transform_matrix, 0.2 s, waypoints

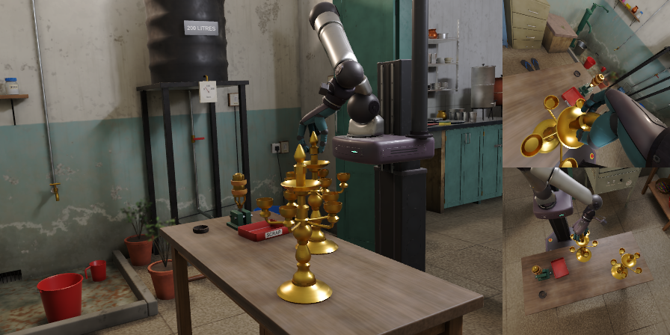R 383 216 308, 0 1 -100, 54 -84 -1, 33, tips 14 23 125, 24 71 126, 6 70 125, -10 41 56, -22 42 51. Base. Camera 1009 1392 462, -34 -93 -15, -94 35 -5
matrix: 0.844 0.536 -0.002 0.383 0.536 -0.844 0.011 0.216 0.004 -0.010 -1.000 0.308; gripper: 0.033; thumb: 0.014 0.023 0.125; index: 0.024 0.071 0.126; middle: 0.006 0.070 0.125; ring: -0.010 0.041 0.056; little: -0.022 0.042 0.051
base: 0.000 0.000 0.000

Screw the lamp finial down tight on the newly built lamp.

matrix: 0.289 0.957 -0.002 0.381 0.957 -0.289 0.003 0.217 0.002 -0.002 -1.000 0.308; gripper: 0.031; thumb: 0.014 0.025 0.125; index: 0.024 0.068 0.126; middle: 0.006 0.068 0.125; ring: -0.010 0.040 0.063; little: -0.021 0.040 0.056
base: 0.001 0.000 0.000
